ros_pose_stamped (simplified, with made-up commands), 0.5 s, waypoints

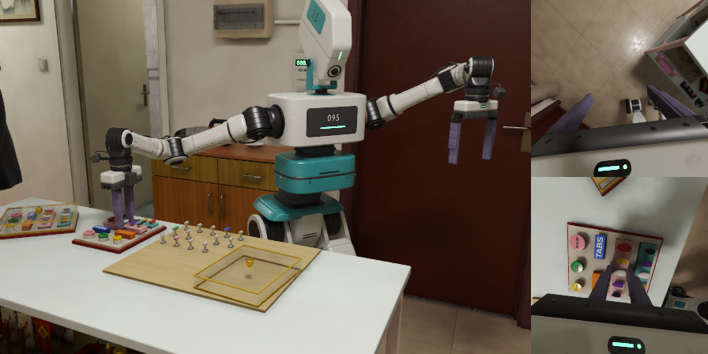R 68 -690 38, 0 0 -100, -63 78 0, 35. L 521 235 243, 0 0 -100, 0 -100 0, 128. Base. Camera 1497 -923 538, -87 43 -25, 44 90 0
right_pose: {position: {x: 0.0680, y: -0.6904, z: 0.0382}, orientation: {x: 0.334, y: -0.943, z: 0.001, w: 0.001}}
right_gripper: {position: 0.0352}
left_pose: {position: {x: 0.5211, y: 0.2345, z: 0.2427}, orientation: {x: -1.000, y: 0.000, z: 0.000, w: 0.000}}
left_gripper: {position: 0.1280}
base: {forward: 0.0000, left: 0.0000, turn_left: 0.000}

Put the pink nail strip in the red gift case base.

right_pose: {position: {x: 0.0680, y: -0.6904, z: 0.0302}, orientation: {x: 0.327, y: -0.945, z: 0.000, w: 0.000}}
right_gripper: {position: 0.0303}
left_pose: {position: {x: 0.5209, y: 0.2348, z: 0.2419}, orientation: {x: -1.000, y: 0.000, z: 0.000, w: 0.000}}
